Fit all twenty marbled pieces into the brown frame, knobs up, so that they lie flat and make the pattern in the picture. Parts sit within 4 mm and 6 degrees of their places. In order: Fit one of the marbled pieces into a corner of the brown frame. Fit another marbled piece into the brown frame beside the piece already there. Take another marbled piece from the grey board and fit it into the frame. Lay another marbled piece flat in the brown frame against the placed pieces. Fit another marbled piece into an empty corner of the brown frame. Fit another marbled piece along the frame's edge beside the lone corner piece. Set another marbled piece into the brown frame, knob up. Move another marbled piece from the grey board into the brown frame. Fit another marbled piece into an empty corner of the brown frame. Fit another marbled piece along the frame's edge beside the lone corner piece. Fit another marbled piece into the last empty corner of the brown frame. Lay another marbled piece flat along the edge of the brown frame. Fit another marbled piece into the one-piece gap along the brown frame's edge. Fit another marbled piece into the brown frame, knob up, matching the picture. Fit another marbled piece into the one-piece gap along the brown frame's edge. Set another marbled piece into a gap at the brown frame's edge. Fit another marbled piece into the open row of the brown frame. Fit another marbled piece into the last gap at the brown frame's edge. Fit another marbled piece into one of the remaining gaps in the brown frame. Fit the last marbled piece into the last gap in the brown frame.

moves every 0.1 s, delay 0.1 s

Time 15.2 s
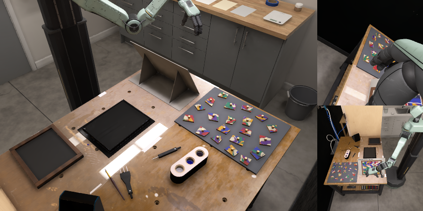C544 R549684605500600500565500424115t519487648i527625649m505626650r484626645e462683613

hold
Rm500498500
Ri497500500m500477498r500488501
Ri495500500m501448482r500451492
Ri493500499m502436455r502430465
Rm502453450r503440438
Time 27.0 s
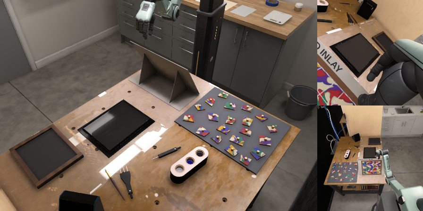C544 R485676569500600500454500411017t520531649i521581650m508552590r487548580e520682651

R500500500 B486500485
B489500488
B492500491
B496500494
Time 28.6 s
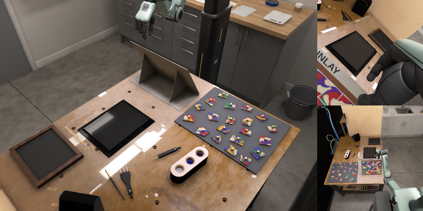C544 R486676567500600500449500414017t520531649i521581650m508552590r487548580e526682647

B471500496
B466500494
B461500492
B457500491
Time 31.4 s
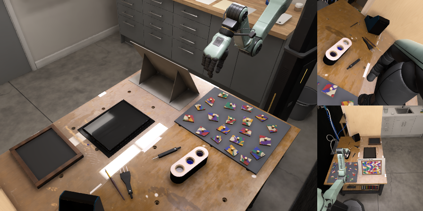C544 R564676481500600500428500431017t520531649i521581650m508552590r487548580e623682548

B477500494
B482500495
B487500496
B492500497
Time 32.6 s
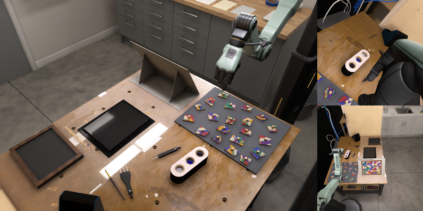C544 R578683463500600501450500413017t520531649i521581650m508552590r487548580e632683539

R537528462499472500500
R537530464499474500500
R537533466499475500500
R537535469499475499500
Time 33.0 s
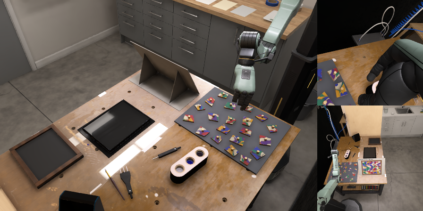C544 R594697446499600501489501401017t520531649i521581650m508552590r487548580e637684535

R536538472499477499500
R533541474499479500500
R531545477499480500500
R528548481499483500500
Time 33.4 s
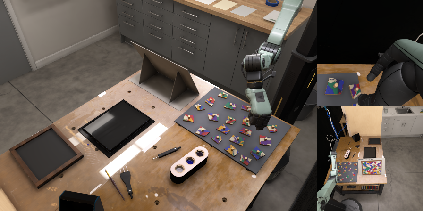C544 R609715435500600501523501403017t520531649i521582650m508552590r487548580e642683531

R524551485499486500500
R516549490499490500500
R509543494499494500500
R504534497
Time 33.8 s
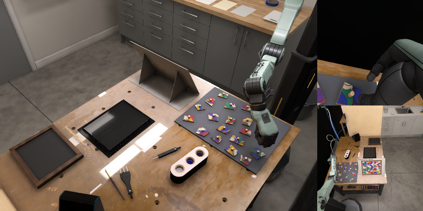C544 R617737429500600501539501408017t520531649i521582650m508552590r487548580e644682529

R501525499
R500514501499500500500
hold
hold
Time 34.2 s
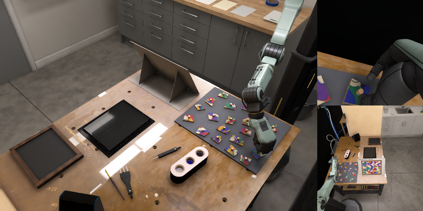C544 R617744429500600500539500408017t520531649i521582650m508552590r487548580e644682529

hold
hold
R497500507500496500500
R494499515500491500500
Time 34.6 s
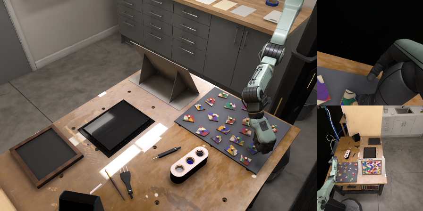C544 R617744430500600500542500409017t520531649i521582650m508552590r487548580e644683530

R493499516499491500500
R494500513500492499500
R497500507
R499499501500499500500
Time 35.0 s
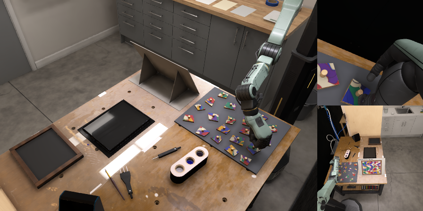C544 R614743436500600499551499414017t520531649i521582650m508552590r487548580e641683531

R501500500
hold
R500501501t500502500i500498500
R500506500t500506500i500495500
R501511500
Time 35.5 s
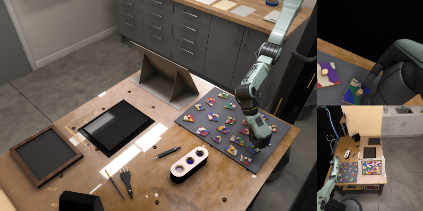C544 R614744436500600499552499414016t520532649i521581650m508552590r487548580e641683531

R501512500t499505500i500495500
R500511500t499505500i500495500
R500508500t500505500i501495500
R500505501t500505500i501495500
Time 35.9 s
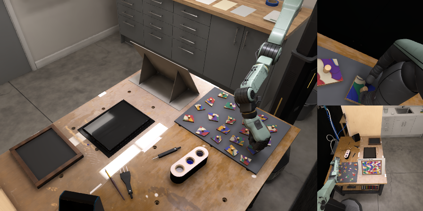C544 R614749436500600500551500414006t519539649i521574650m508552590r487548580e641682531

Rt500505500i500495500
R500500500t500505500i500495500
Rt500501500i500499500
Rt500502499i500498499m500500498r500500498
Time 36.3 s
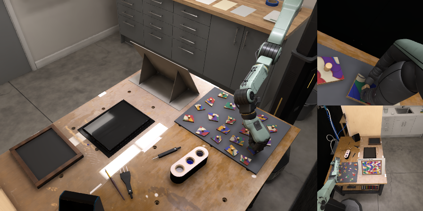C544 R614750436500600499551499414000t519542650i521570651m508552590r487548580e641682531

Rm500500497
Rr500500497
R500495500m500500498
R500488500
R500481500
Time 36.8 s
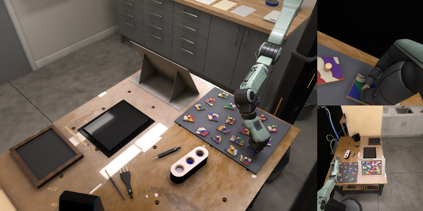C544 R614748436500600499551499414000t519542649i521570650m508552587r487548577e641683531

R501478500
R501485501
R500495501
hold
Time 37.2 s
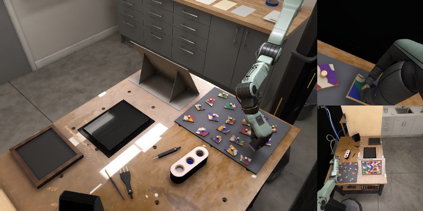C544 R614741436500600499551499414000t519542649i521570650m508553587r487548577e642684532

hold
R497494506500503500500
R493489515500506500500
R488489525500510500500
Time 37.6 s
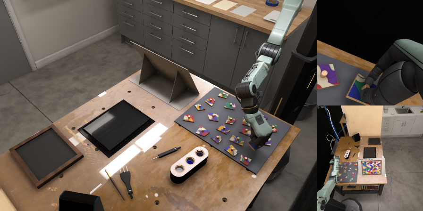C544 R613739438500600499549499413000t519542649i521570650m508553587r487548577e642687535

R484489532500513500500
R480490539500516500500
R477491543501519499500
R476491547501521499500
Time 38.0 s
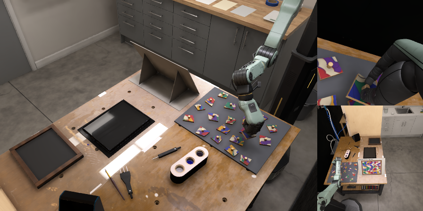C544 R605735453500600499528499404000t519542649i521570650m508553587r487548577e645699549

R473490552501523500500
R472491556501524500500
R471491557501525500500
R471492556501525500500
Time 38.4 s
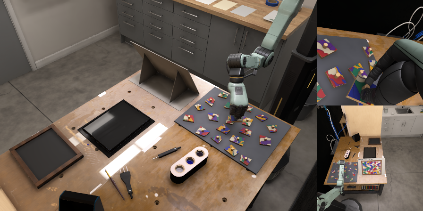C544 R593730477500600499493498400000t519542649i521570650m508553587r487548577e648708564

R471492556501525500500
R471493556501526499500
R471493557502527499500
R471493557502526500500
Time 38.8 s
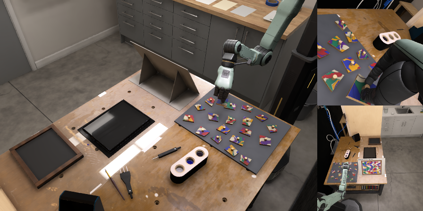C544 R581727502500600498454499411000t519542649i521570650m508553587r487548577e651713575

R471494556501526500500
R471495556501527500500
R470495557501528500500
R471495557502527500500
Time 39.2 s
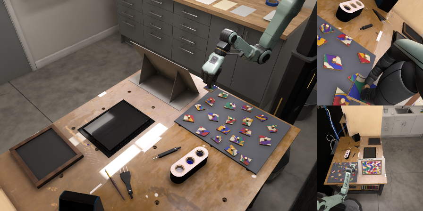C544 R568724527500600498422499437000t519542649i521570650m508553587r487548577e652715583

R471496557502527500500
R471496557501527500500
R471497557501527500500
R471498558502527500500
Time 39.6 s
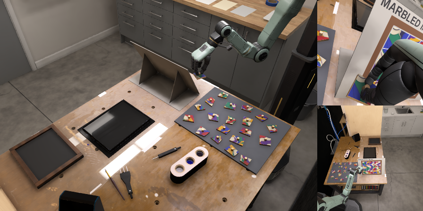C544 R555722552500600499404500474000t519542649i521570650m508553587r487548577e649714587

R471499558502527501500
R472499558501526501500
R473500558501526500500
R473501559501526500500
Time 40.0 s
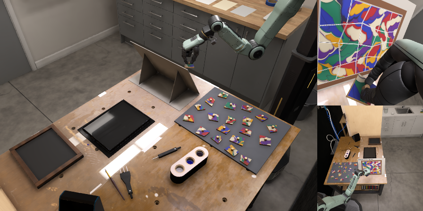C544 R543721578500600499401500514000t519542649i521570650m508553587r487548577e642712592

R473501559502525500500
R474501559502525500500
R475502559501525501500
R476503560501524501500
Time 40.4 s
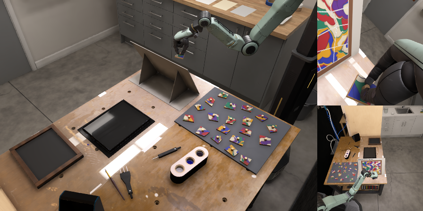C544 R532722604501600499414501551000t519542649i521570650m508553587r487548577e633707597

R477504560501523500500
R479504554501521500500
R484503542502517501500
R490502527502511501500
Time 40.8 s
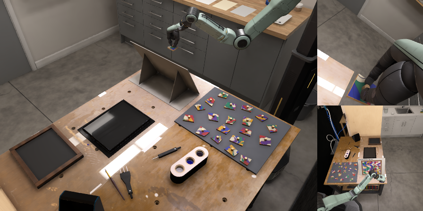C544 R522724629501600499435501576000t519542649i521570650m508553587r487548577e623700603

R496500512
hold
hold
hold
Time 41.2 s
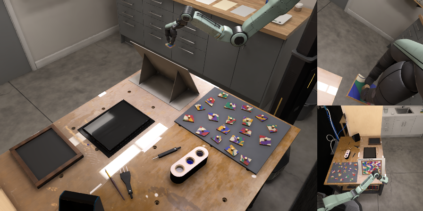C544 R520724634500600500440500580000t519542649i521570650m508553587r487548577e621699604

B501500500
B504500501
B509500503
B515500505
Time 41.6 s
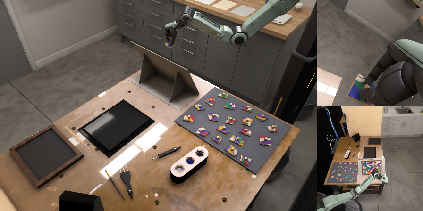C544 R520724634500600500440500580000t519542649i521570650m508552587r487548577e620699606

B521500506
B525500508
B530500509
B534500511
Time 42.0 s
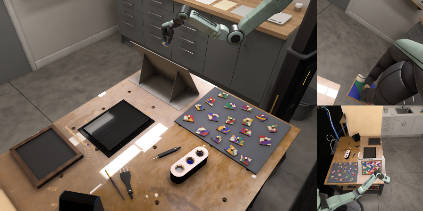C544 R513724639500600500438500579000t519542649i521570650m508552587r487548577e613699613

B539500512
B543501513
B547501514
B550501514
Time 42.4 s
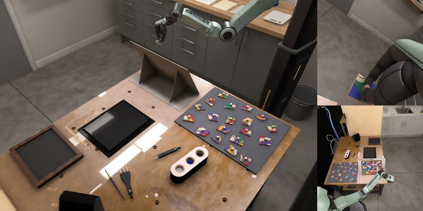C544 R500724646500600500435500576000t519542649i521570650m508552587r487548577e601699625

B553501515
B556501516
B558501517
B561501518
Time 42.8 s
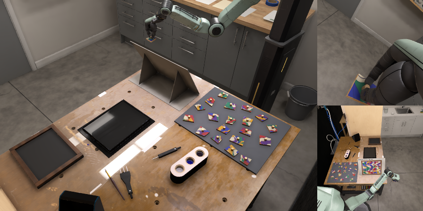C544 R483724656500600500432500573000t519542649i521570650m508552587r487548577e584699640

B562501518
B563501518
B564501519
B565501519
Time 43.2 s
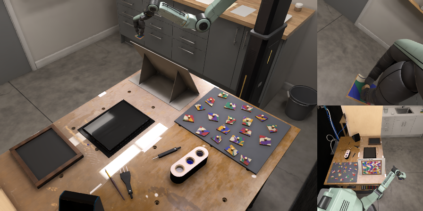C544 R462724666500600500427500569000t519542649i521570650m508552587r487548577e564699656

B564501519
B563501519
B562501519
B561501518
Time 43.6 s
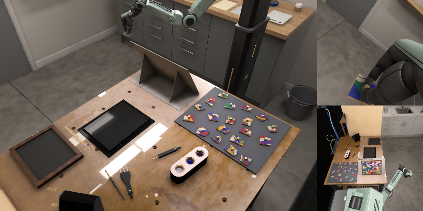C544 R440724675500600500423500564000t519542649i521570650m508553587r487548577e543699671

B560501517
B557501517
B554501516
B551501515
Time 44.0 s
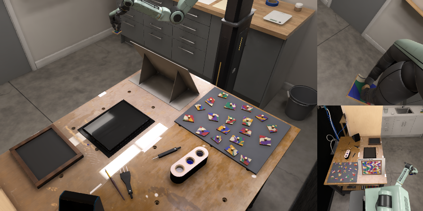C544 R420724682500600500420500560000t519542649i521570650m508552587r487548577e523699683

B548501514
B544501512
B540501511
B536501510
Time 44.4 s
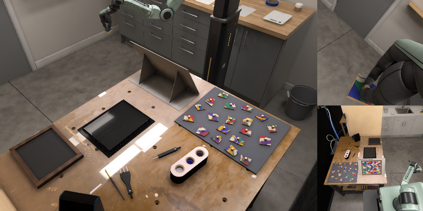C544 R403724687500600500417500556000t519542649i521570650m508553587r487548577e507699692

B532500508
B527500506
B521500507
B516500506
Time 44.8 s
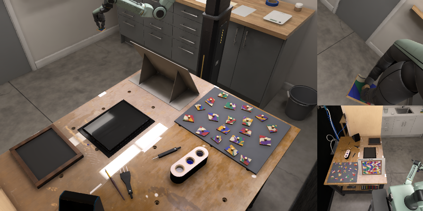C544 R393724690500600500416500554000t519542649i521570650m508552587r487548577e497699698

B511500504
B506500503
hold
hold
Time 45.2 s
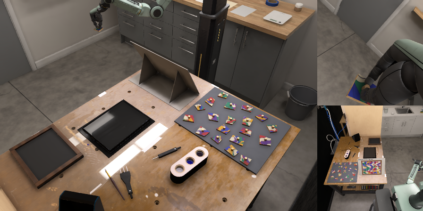C544 R389724690500600500416500554000t519542649i521570650m508552587r487548577e494699699

hold
hold
hold
hold
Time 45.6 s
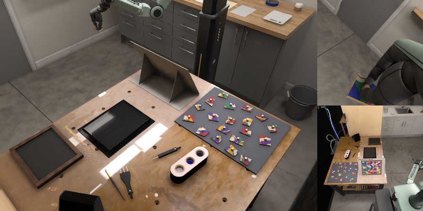C544 R390724690500600500415500553000t519542649i521570650m508552587r487548577e495699699

B501500501
B504500503
B507500506
B510500509
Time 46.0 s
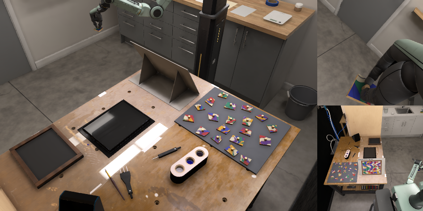C544 R389724689500600500415500553000t519542649i521570650m508552587r487548577e493699699

B513500511
B516500514
B518500516
B521500519
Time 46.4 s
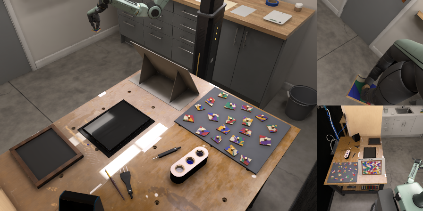C544 R384724686500600500413500550000t519542649i521570650m508552587r487548577e488699699

B524500521
B527501524
B530501526
R500500499 B532501527
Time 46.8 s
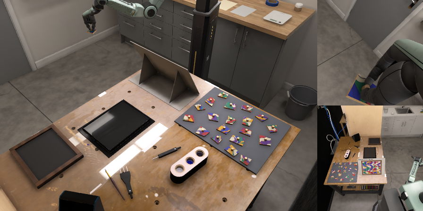C544 R377724678500600500410500543000t519542649i521570650m508552587r487548577e478699699

B535501529
B538501533
B540501535
B542501537
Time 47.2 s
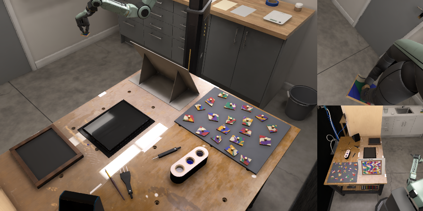C544 R366724668500600500406500534000t519542649i521570650m508552587r487548577e465699698

B544502539
R500500499 B546502541
B548502541
B550502543
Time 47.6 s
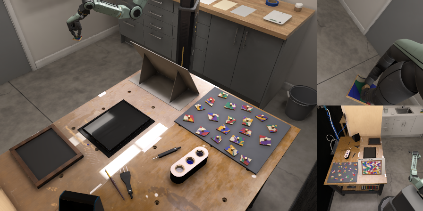C544 R355724652500600500403500522000t519542649i521570650m508552587r487548577e449699695

B552502546
B554503547
B556503549
B558503549
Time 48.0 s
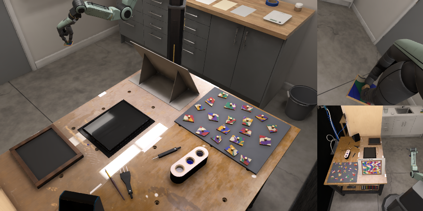C544 R345724633500600500400500508000t519542649i521570650m508552587r487548577e431699689

B559503550
B560503552
B561503553
B563503554
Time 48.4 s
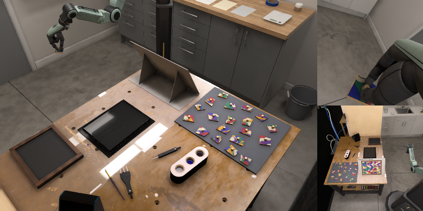C544 R336724610500600500400500492000t519542649i521570650m508552587r487548577e412699679

B564504555
B564504557
B565504556
B566504555
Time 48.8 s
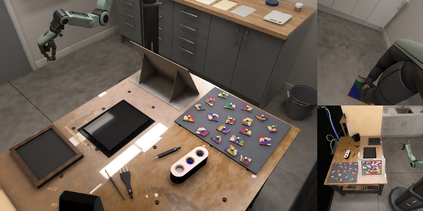C544 R331724584500600500403500474000t519542649i521570650m508552587r487548577e394699665

B566504556
B566504557
B566504557
B566504557
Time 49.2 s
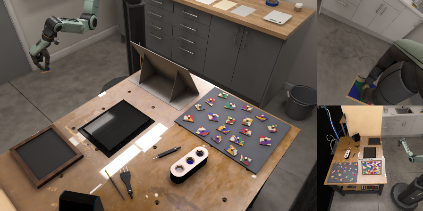C544 R331724556500600500410500457000t519542649i521570650m508553587r487548577e378699647

B567504557
B567504557
B566504557
B565504556
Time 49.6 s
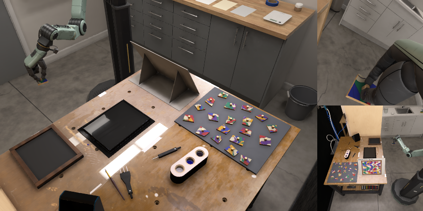C544 R336724529500600500419500441000t519542649i521570650m508552587r487548577e365699627

B565504555
B564504554
B563504553
B562504552
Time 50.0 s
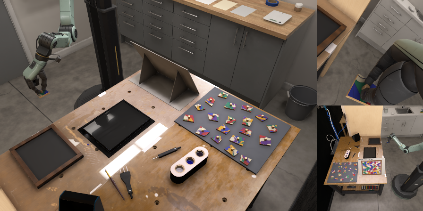C544 R346724504500600500431500427000t519542649i521570650m508552587r487548577e357699606

B561503550
B560503549
B559503549
B558503547
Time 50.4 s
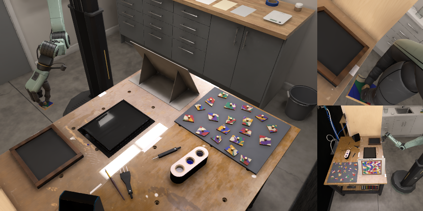C544 R360724482500600500445500417000t519542649i521570650m508552587r487548577e353699584

B556503546
B554502544
B552502542
B551502542
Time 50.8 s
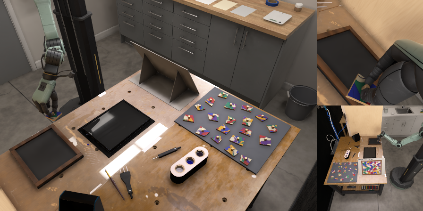C544 R374724464500600500458500409000t519542649i521570650m508553587r487548577e352699565

B549502540
B546502538
B544502536
B542501534
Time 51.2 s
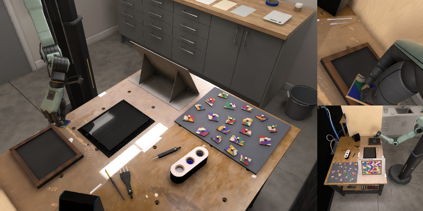C544 R390724451500600500471500404000t519542649i521570650m508552587r487548577e354699548

B540501532
B537501531
B535501529
B533501526
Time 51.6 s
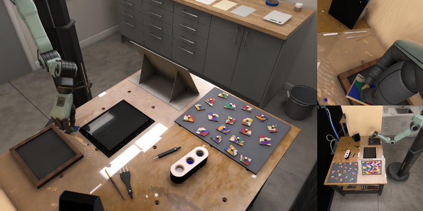C544 R403724441500600500481500402000t519542649i521570650m508552587r487548577e357699535

B530501524
R499500500 B527500522
B524500519
B522500518
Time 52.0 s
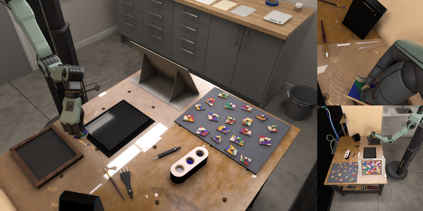C544 R413724435500600500488500401000t519542649i521570650m508552587r487548577e360699525

R499499500 B519500517
B516500514
B513500512
R500499501 B510500511
